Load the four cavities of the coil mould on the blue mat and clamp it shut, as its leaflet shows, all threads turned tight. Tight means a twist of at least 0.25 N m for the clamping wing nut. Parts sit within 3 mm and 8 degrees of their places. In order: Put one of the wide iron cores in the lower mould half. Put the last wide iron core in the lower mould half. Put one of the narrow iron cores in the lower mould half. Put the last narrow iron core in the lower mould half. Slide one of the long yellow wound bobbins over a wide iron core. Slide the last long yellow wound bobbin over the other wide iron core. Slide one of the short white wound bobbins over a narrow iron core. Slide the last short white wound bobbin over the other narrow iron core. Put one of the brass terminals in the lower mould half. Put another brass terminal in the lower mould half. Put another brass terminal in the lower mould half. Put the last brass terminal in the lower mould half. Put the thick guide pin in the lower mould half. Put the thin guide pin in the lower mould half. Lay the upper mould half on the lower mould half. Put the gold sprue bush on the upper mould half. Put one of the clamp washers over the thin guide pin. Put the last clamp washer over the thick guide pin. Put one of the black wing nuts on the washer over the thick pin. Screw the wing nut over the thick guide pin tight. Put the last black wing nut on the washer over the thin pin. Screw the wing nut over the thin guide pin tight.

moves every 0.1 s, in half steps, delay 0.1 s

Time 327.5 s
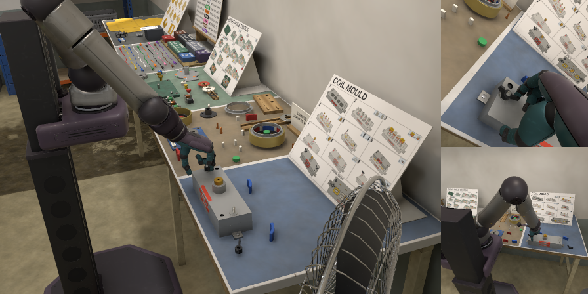C527 R479655524500600500594500534031t515517624i514583626m506544574r490540566l478539560e399534509

R478500499i502481498
R477500502i503479498
R478500503i503476498
R477500506i503474497
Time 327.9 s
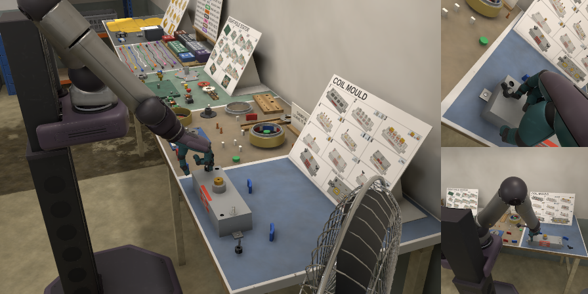C527 R477655524500600500594500534033t515517624i513586625m506544574r490540566l478539560e398534509

R475500509i504471496
R474500511i505469496
R476500515501498502500i506467495
R474500517i506464494
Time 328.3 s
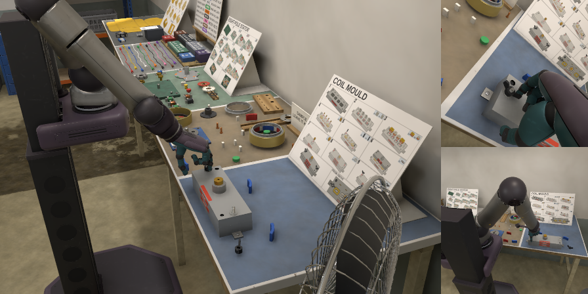C527 R476655524501600499595500533034t515517624i512588625m506544574r490540566l478539560e396534509

R496498501500500500500i507462493
Ri507460492
Ri507459491
hold
